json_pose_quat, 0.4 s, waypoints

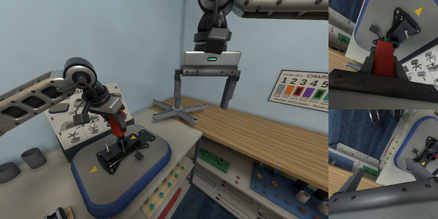R 395 -84 431, 0 0 -100, 0 100 0, 110. L 474 194 309, 34 -10 -94, 29 96 0, 42. Base. Head 2 27. Camera 132 3 547, 89 3 -46, 3 -100 0
{"right": {"position": [0.395, -0.084, 0.431], "rotation": [0.000, 0.000, -1.000, 0.000], "gripper": 0.110}, "left": {"position": [0.474, 0.194, 0.309], "rotation": [0.176, 0.144, 0.973, -0.026], "gripper": 0.042}, "base": [0.000, 0.000, 0.000], "head": [0.031, 0.474]}

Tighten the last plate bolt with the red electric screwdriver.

{"right": {"position": [0.395, -0.084, 0.432]}, "left": {"position": [0.429, 0.238, 0.281], "rotation": [0.171, 0.180, 0.968, -0.034], "gripper": 0.032}}
